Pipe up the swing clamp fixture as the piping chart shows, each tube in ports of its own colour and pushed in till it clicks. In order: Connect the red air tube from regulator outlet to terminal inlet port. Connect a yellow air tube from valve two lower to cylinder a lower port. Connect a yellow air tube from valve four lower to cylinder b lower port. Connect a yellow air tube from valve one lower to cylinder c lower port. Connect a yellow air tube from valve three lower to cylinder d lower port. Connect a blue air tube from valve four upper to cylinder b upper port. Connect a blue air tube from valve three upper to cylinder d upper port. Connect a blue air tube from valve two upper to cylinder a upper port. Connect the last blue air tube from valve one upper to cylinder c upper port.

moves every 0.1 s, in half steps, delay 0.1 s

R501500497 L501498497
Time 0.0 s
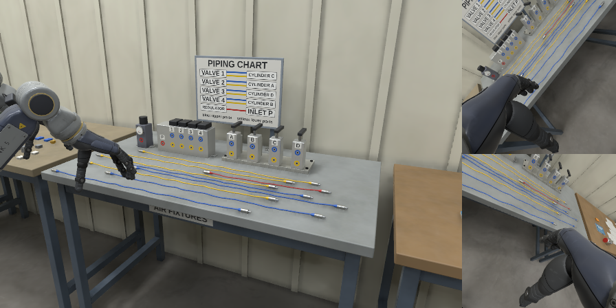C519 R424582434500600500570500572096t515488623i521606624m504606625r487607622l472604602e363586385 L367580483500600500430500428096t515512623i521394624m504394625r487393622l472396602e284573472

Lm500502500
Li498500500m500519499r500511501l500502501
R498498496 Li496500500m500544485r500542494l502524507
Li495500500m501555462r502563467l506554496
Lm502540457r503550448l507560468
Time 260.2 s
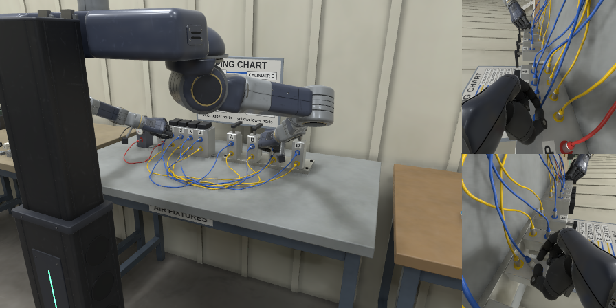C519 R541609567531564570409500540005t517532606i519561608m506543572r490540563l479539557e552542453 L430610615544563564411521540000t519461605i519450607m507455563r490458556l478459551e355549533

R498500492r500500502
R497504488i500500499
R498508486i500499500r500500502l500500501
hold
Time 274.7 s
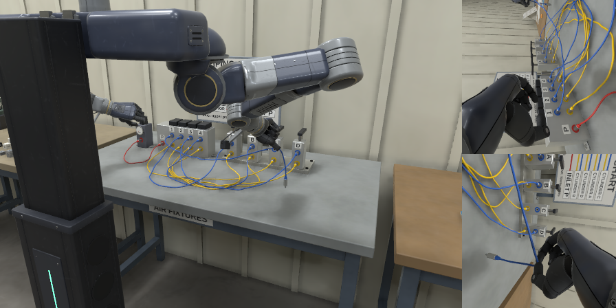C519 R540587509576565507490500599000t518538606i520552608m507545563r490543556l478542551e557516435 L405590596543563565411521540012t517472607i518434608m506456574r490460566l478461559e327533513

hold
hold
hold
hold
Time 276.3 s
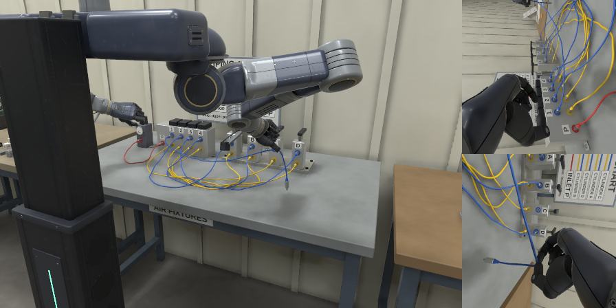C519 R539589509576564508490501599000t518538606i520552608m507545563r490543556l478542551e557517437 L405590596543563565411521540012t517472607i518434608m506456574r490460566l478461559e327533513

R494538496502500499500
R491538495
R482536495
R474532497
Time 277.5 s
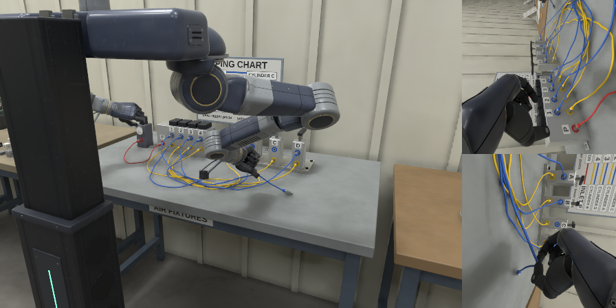C519 R522611508576564508490500599000t518538606i520552608m507545563r490543556l478542551e551545453 L405590596543563565411521540012t517472607i518434608m506456574r490460566l478461559e327533513

R467534496
R467534496
R469534495e476532525
R471532494
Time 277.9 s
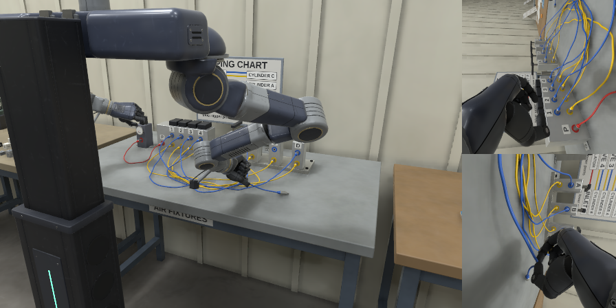C519 R514619507576564508490500599000t518538606i520552608m507545563r490543556l478542551e546553458 L405590596543563565411521540012t517472607i518434608m506456574r490460566l478461559e327533513

R478524495
R488514497
R495506498t501506497i501495496m500500502r500499502l500499501
Rt500496500i499506498m500499507r500499503l501498503
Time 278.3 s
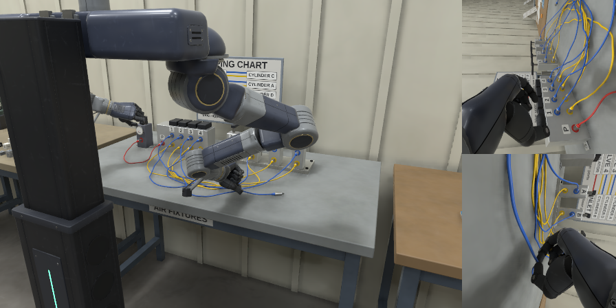C519 R510624507576564508490500599000t518538606i520552608m507545563r490543556l478542551e543557460 L405590596543563565411521540012t517472607i518434608m506456574r490460566l478461559e327533513

Rt500490500i498513499m500499507r500498508l501498507
Rt499489501i497514500m500500506r500498507l501499504
Ri498509501m499500506
Ri499503500r500499503l500500502
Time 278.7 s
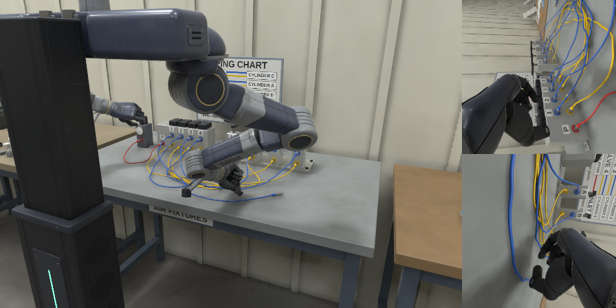C519 R510624507576564508490500599011t517529607i518565608m507544571r490541564l479540557e543557460 L405590596543563565411521540012t517472607i518434608m506456574r490460566l478461559e327533513

Rm500500502r500500502
R501498497
R504490498l500500501
R508482498
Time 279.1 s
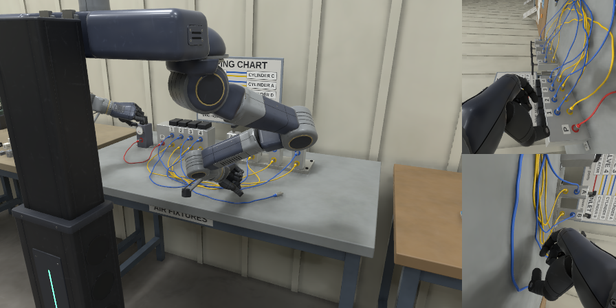C519 R510624507576564508490500599013t517527607i517567607m506544574r490540566l478539559e543557459 L405590596543563565411521540012t517472607i518434608m506456574r490460566l478461559e327533513

R517472499
R527464501499498503500
R544470504499498507500
R558482506500498513500
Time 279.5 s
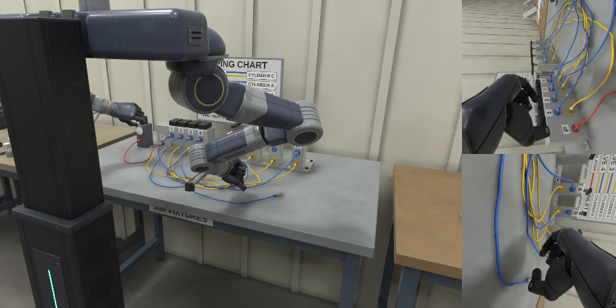C519 R515618508575565508489500599013t517527607i517567607m506544574r490540566l478539559e549549455 L405590596543563565411521540012t517472607i518434608m506456574r490460566l478461559e327533513

R571492508499498516500e543428442
R578498510498498519500
R577500508498498519500
R570500507500496518500
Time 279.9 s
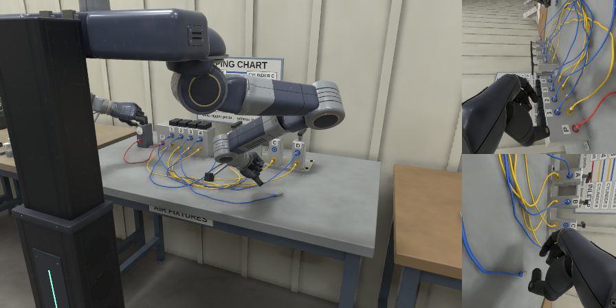C519 R530617510567574508488500599013t517527607i517567607m506544574r490540566l478539559e556535441 L405590596543563565411521540012t517472607i518434608m506456574r490460566l478461559e327533513

R554500505500496513500
R535500503500498509500e504484471
R516500501500500504500e502496486
Re499502498
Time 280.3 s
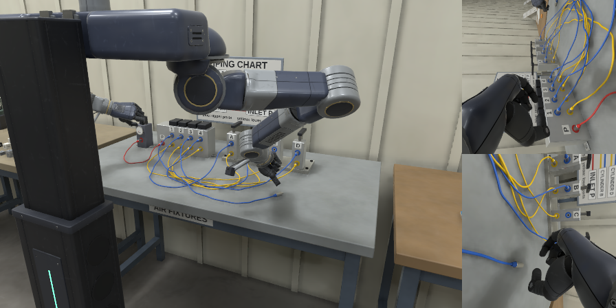C519 R540617511560580509486500599013t517527607i517567607m506544574r490540566l478539559e558530434 L405590596543563565411521540012t517472607i518434608m506456574r490460566l478461559e327533513

hold
hold
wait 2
R501500497500496500500
R501500497500492500500
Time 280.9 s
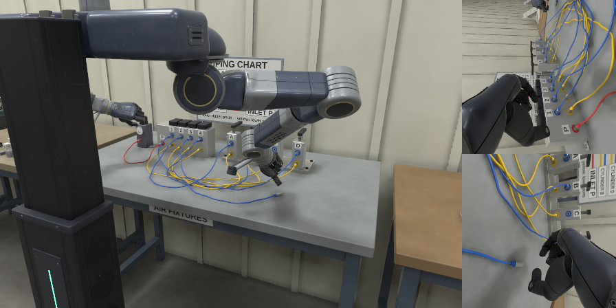C519 R540617511560580509486500599013t517527607i517567607m506544574r490540566l478539559e558530433 L405590596543563565411521540012t517472607i518434608m506456574r490460566l478461559e327533513

R500498496500484500500
R501498493500478500500
R504500494500472500500
R504500494500468500500
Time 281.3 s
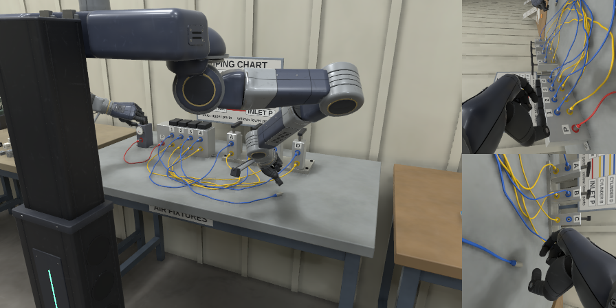C519 R540617511558580517472500596013t517527607i517567607m506544574r490540566l478539559e558527429 L405590596543563565411521540012t517472607i518434608m506456574r490460566l478461559e327533513

R504498494500468500500
R506498493501468502500
R504500494501470502500
R502500495500476500500
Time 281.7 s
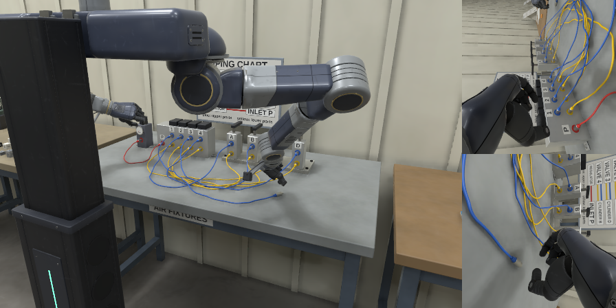C519 R541617511552580530450500586013t517527607i517567607m506544574r490540566l478539559e558524421 L405590596543563565411521540012t517472607i518434608m506456574r490460566l478461559e327533513

R502500495500484500500
R501498497500488500500
R499498498
hold
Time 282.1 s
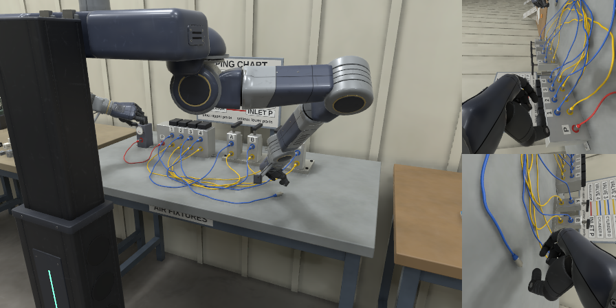C519 R541617510548580536440500580013t517527607i517567607m506544574r490540566l478539559e558524418 L405590596543563565411521540012t517472607i518434608m506456574r490460566l478461559e327533513

hold
hold
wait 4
R499512498505500496500
R499528498510502489500
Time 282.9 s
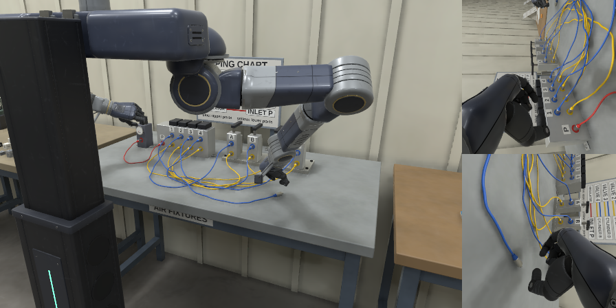C519 R541618510549579537440500580013t517527607i517567607m506544574r490540566l478539559e558527417 L405590596543563565411521540012t517472607i518434608m506456574r490460566l478461559e327533513

R501540497516504482500
R500546496516504477500e477604460
R500542496514502482500e474586473
R499532498510500489500e478560482
